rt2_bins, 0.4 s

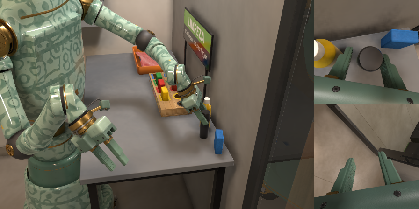R 512 -333 214, 64 0 -77, 77 -1 64, 41. L 644 136 91, 57 7 -82, 12 -99 0, 48. Base. Camera 824 -864 763, -30 80 -52, 94 35 0

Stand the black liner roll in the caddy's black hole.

0 128 128 128 128 128 128 160 130 128 126 128 128 128 143 128 128 128
